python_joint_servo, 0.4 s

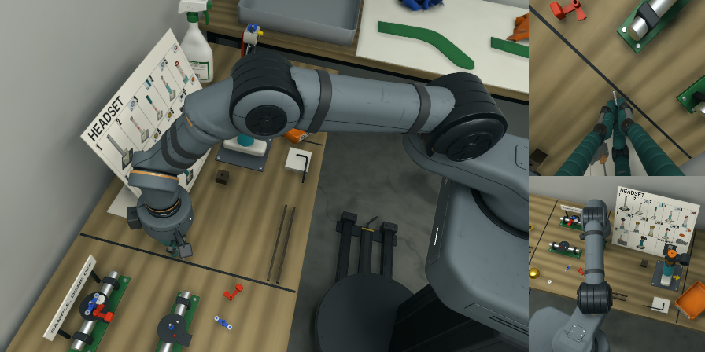R joints 0 -28 76 68 -11 42 10, 615 218 12, 0 0 -100, -14 99 0, 8. Torso joints 812. Base. Camera 341 475 792, 19 -56 -81, -90 -42 8
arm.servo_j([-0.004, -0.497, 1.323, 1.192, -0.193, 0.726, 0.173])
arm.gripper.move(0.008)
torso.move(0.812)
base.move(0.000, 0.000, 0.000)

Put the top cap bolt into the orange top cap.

arm.servo_j([0.030, -0.560, 1.144, 1.364, -0.289, 0.706, 0.304])
arm.gripper.move(0.006)
